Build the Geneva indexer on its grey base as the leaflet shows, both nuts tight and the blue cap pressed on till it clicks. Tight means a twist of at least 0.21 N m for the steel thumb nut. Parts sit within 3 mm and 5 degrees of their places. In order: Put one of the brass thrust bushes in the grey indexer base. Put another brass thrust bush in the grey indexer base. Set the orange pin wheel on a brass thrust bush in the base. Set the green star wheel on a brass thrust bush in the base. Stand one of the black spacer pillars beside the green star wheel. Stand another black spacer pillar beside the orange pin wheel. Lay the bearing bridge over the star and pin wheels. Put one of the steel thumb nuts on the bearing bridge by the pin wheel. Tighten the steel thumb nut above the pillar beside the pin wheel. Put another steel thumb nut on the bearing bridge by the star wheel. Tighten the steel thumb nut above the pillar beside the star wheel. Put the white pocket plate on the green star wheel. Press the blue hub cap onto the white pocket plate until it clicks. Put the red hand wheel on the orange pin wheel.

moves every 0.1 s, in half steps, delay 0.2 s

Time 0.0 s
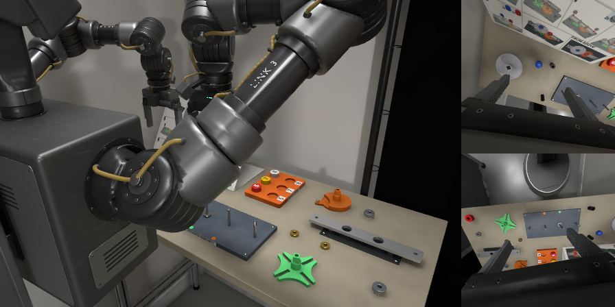C525 R493578421500600500413500548110e543504382 L445598505500600500588500452110e385524499

hold
L503492497
L510480493e509472483
L520462489e517450466
L529444483e528432451
L538428476e533424437
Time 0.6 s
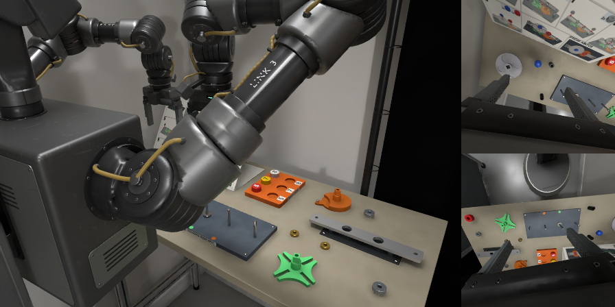C525 R493578421500600500413500548110e543504382 L446596504500600500588500452110e386522498

L544414474e542420423
L547408474e546424413
L550406474e551436412
L546414475e551452420
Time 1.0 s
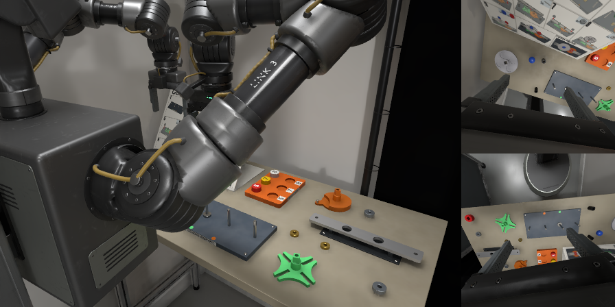C525 R493578421500600500413500548110e543504382 L454582500500600500588500452110e392508486

L540426478
L531442483
L523458489
L511476494
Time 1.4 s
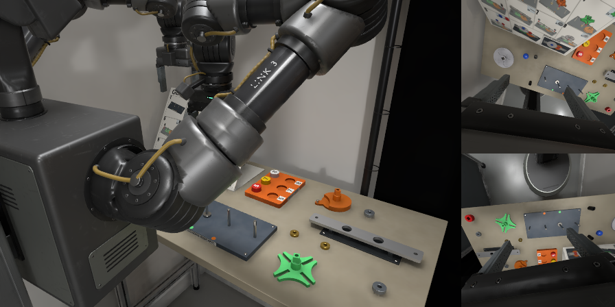C525 R493578420500600500413500548110e543505382 L463565495500600500588500452110e402497470

hold
L500498500
hold
hold
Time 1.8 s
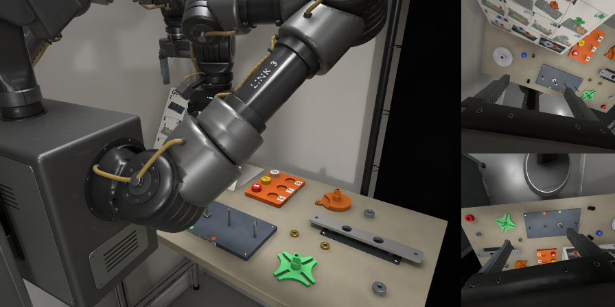C525 R493578420500600500413500548110e543505382 L465561494500600500588500452110e406496464

R500498500
R500490500e500490500 L499490499e499490501
R499476499e500476500 L499476499e497474500
R499460499e500460500 L499458499e499460499
R499446499e497450497 L500446500e504452493
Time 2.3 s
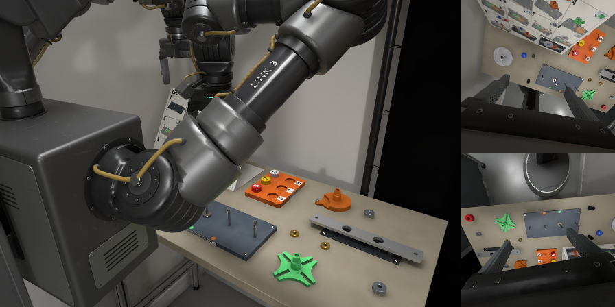C525 R493577421500600500413500548110e543504382 L465560494500600500588500452110e407496464

R500442500e497448497 L500442500e504450493
R500446500e499450499 L500446500e503450494
R500454500e500454500 L500454500e500454500
R500454500e500454500 L500456500e500454500
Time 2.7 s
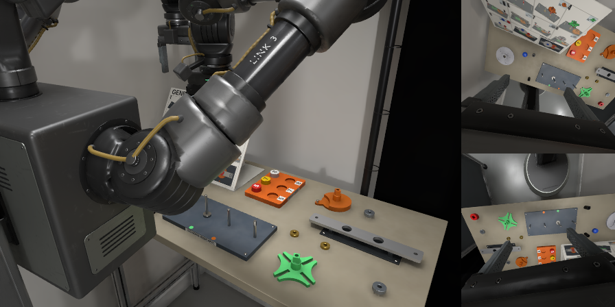C525 R493567420500600500413500548110e543495381 L465551494500600500588500452110e407487463

R500456500e500456500 L499456501e499456501
R500456500e500456500 L499454501e499454501
R500458500e501456501 L500456500e499456504
R500466500e503460506 L499466499e496458510
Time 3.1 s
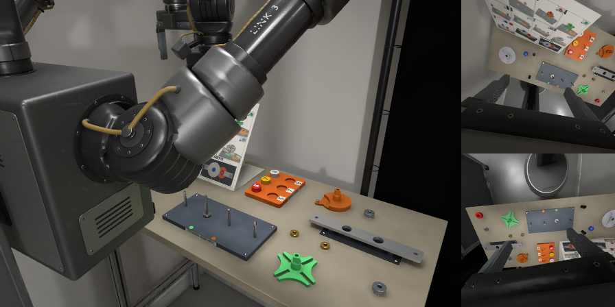C525 R493558421500600500413500548110e543486381 L465542494500600500588500452110e407478463

R500480500e503474506 L500480500e496472510
L500494500
hold
L500500500
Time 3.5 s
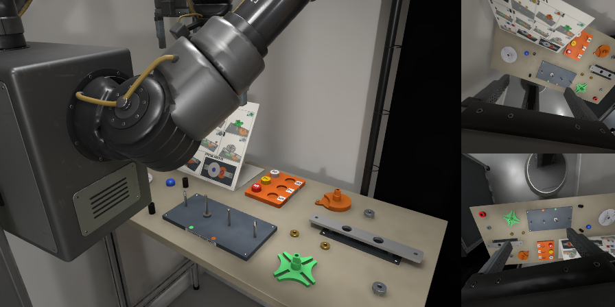C525 R493551420500600501413500549110e543478382 L465534494500600500588500452110e406470464

hold
hold
B500500502
B497500512
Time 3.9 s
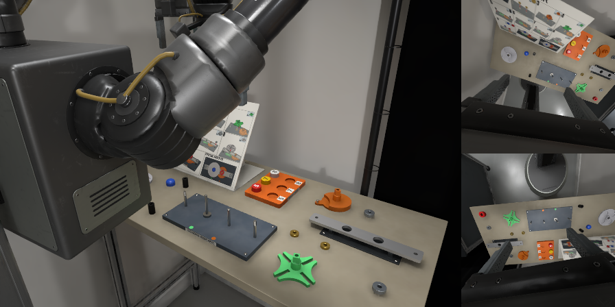C525 R493552421500600500413500548110e544478382 L465535494500600500588500452110e406470464

B493500529
R496498501 L494498500 B489500547
B487499558
L490498501 B485499566
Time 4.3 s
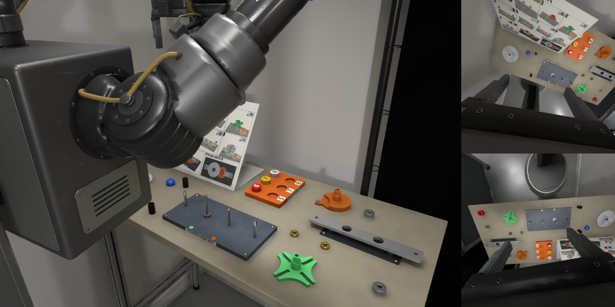C525 R492552423500600500411499545110e542478386 L461535495500600500589500455110e402470463

B485499568
R500500500 L500500500 B486499564
B488499554
B491500540
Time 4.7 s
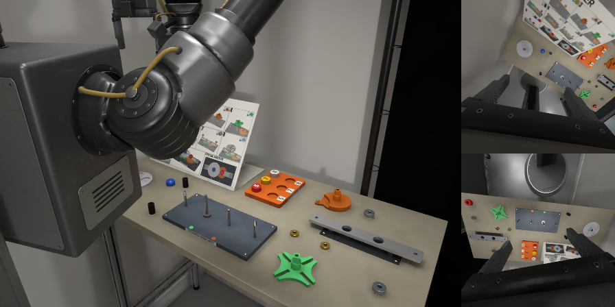C525 R477551431500600500404500528110e535478404 L433535496500600500596500472110e383470454

R504500498 B494500523
L504500500
R506500499 L507500501
hold
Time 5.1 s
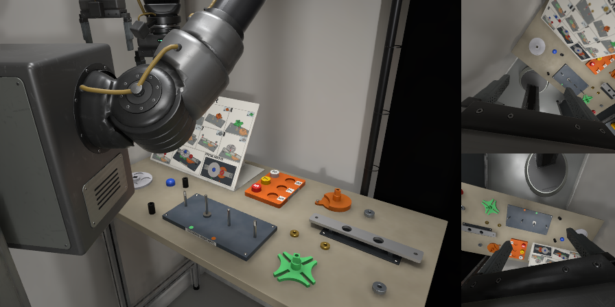C525 R467551435500600500401500516110e528478416 L415534494500600500599500484110e370469447

hold
R497500499 L497500499
hold
hold
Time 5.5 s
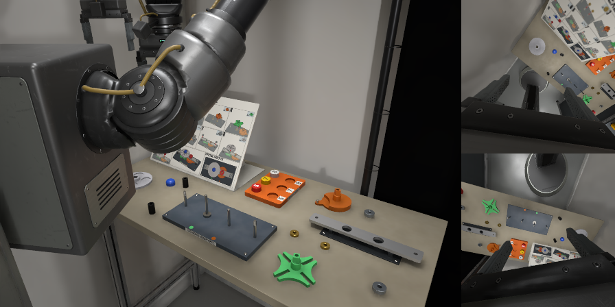C525 R468551435500600500401500516110e528478415 L417535494500600500599500484110e371470446

R500500500
hold
hold
hold
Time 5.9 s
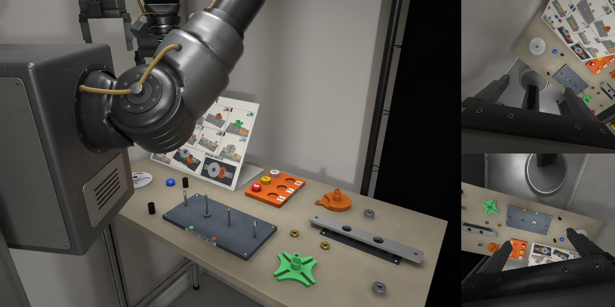C525 R467551435500600500401500516110e528478415 L416535494500600500599500484110e371470447

R508512498500506500500e507500492
R522526499500514500500e514500483
R539544500500524500500e525502473
R554558497500530500500e534516478
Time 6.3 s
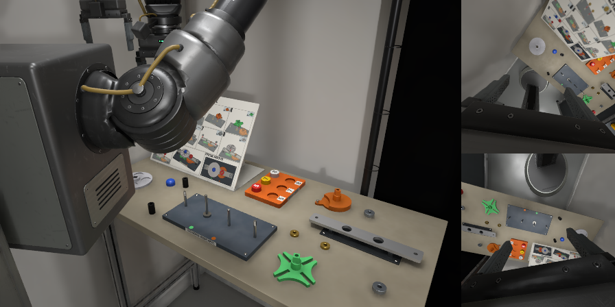C525 R468552435500600500401500517110e528478415 L416535494500600500599500484110e371470447

R563568498500534500500e545538488
R565574497500536500500e546542490
R556566498500534500500e534524482
R546556499500530500500e509486467
